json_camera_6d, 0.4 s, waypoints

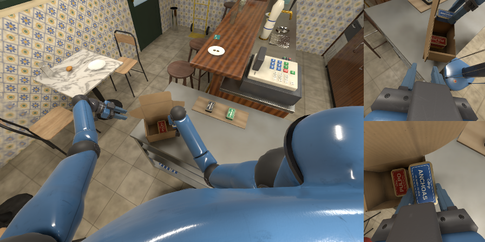R -37 7 844, -9 19 98, 97 -20 13, 57. L -355 -39 820, 69 25 68, 24 81 -54, 40. Base. Head -17 57. Camera 834, 0 -55 -83
{"right": {"position": [-0.037, 0.007, 0.844], "rotation": [-0.223, -0.960, 0.169, 0.971, -0.203, 0.126], "gripper": 0.057}, "left": {"position": [-0.355, -0.039, 0.820], "rotation": [0.688, -0.534, -0.492, 0.239, 0.806, -0.541], "gripper": 0.040}, "base": [0.000, 0.000, 0.000], "head": [-0.302, 0.987]}

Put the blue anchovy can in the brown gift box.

{"right": {"position": [-0.131, 0.016, 0.840], "rotation": [-0.223, -0.960, 0.167, 0.970, -0.202, 0.132], "gripper": 0.045}, "left": {"position": [-0.355, -0.039, 0.820], "rotation": [0.687, -0.534, -0.492, 0.239, 0.806, -0.541], "gripper": 0.040}, "base": [0.000, 0.000, 0.000], "head": [-0.301, 0.987]}
